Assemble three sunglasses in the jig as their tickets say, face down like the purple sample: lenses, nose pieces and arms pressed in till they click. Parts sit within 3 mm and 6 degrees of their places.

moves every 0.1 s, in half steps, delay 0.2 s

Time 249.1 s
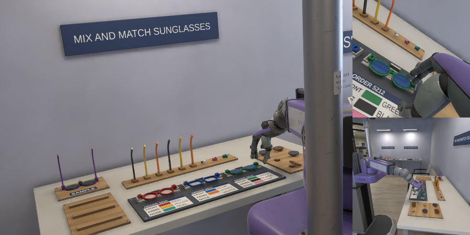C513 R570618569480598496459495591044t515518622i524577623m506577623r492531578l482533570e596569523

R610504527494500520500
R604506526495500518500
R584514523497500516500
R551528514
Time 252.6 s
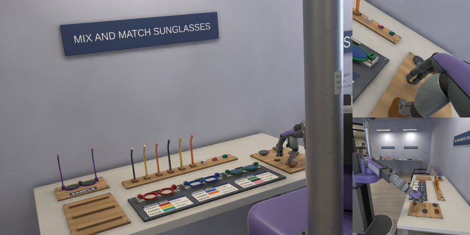C513 R592625582477597504459487590041t517521622i524577623m506577623r492531578l482533570e612576533

R505478492499502490500t499498500
R511484485497502482500t497501499
R516496477498502476500
R518506475496502474500
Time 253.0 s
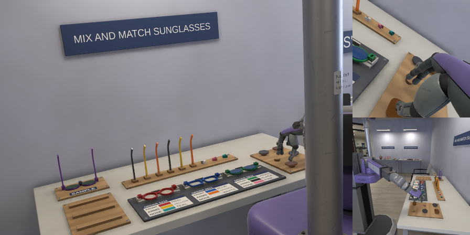C513 R593622581484599503459491591045t517517623i524577623m506577623r492531578l482533570e610572531

R516508475496502474500
R511504485497502484500
hold
R500500500500500498500
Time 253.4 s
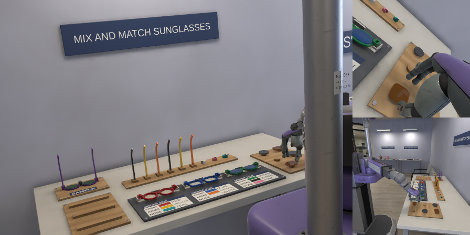C513 R597623576500600501460500591044t515518622i524577623m506577623r492531578l482533570e606570528

hold
hold
R496510498498496500500
R492522497498494502500
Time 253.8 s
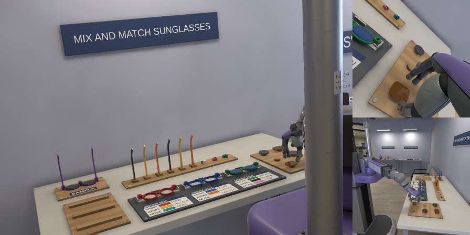C513 R597624576501600501460500591044t515518622i524577623m506577623r492531578l482533570e606570528

R492524497
R496518498500498500500
R500510498
hold
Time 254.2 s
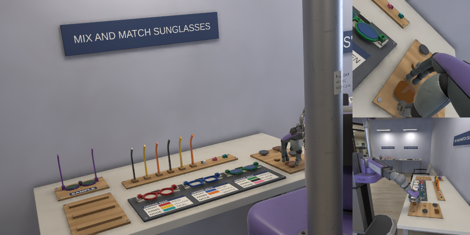C513 R596628576500600500457501590044t515518622i524577623m506577623r492531578l482533570e605574528

hold
hold
Rt500503500i499492500m500495500
Rt500507500i499490500m500492500
Rt500510500i500490500
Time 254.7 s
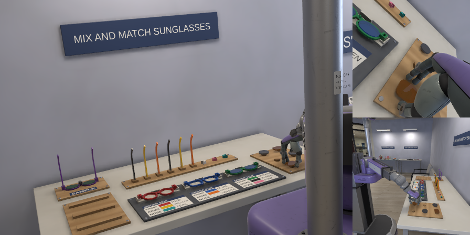C513 R596629576501600500457501590039t515520622i524573624m506574623r492531578l482533570e605574528

Rt500509500i500494500m500494500
Rt500502499i500494499m500498499
Rt501507497i499491498m500495498r500500498l501499499
Rt502514495i499489498m500493497r500499496l501499496
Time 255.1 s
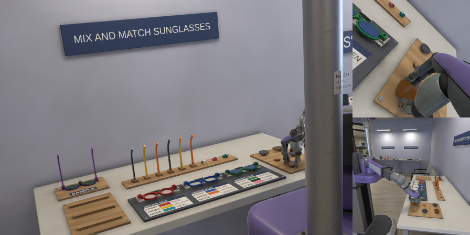C513 R596628576501600500457501590031t514522623i524568623m506569623r492531578l482533570e605574528

Rt502517495r500499496l502499496
R498486500t502517495m500494498r500499496l502499496
R496466500i498490498r500499496l501500496
R478452494i498489498r500499496l501499496
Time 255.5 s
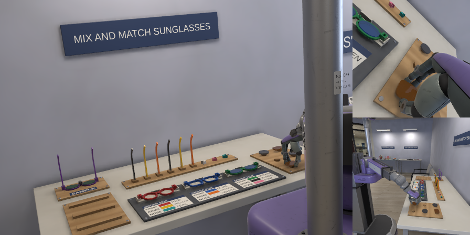C513 R595627576501600499457501590029t515523622i525567623m506568623r492530574l483531565e605573528

R449452486t503515496m500493498r500499496l501499496
R421466480r500499496l501500496
R402480476r500499496
R394492473500502500500t502516496r500499496l500500498
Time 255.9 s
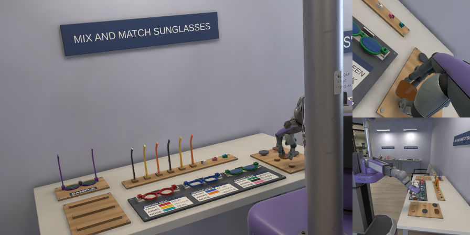C513 R586619574501600500457501590029t515523622i524567623m506568623r492529570l484530560e597566526

R390496473
R392498473r500500497l500500499
R390498473500500502500
R394496473
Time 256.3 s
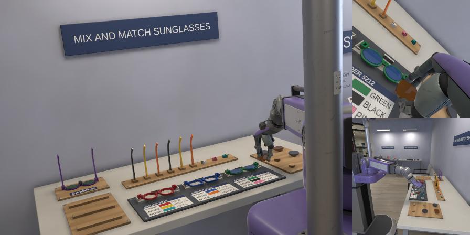C513 R560618568501600500458501591029t516523622i524567623m507568623r492528566l483530557e578565520

R392496473500502502500
R392496473m499494498r500501498
R392496471
R398500474
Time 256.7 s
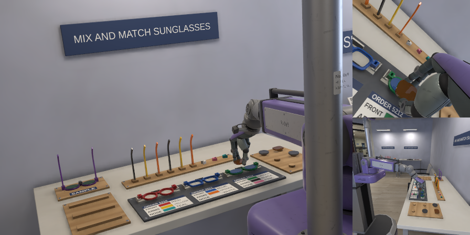C513 R540617563501600499459501591029t516523622i524567623m506568623r492528565l483531557e560565515

R404508476
R423522482500502502500
R453538488
R479536492
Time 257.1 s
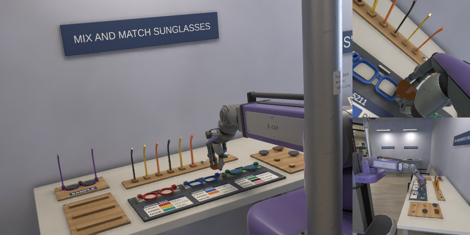C513 R520620559501600499459501591029t516523622i524567623m506568623r492529565l483531557e544566512

R494518498
R500502500
hold
hold
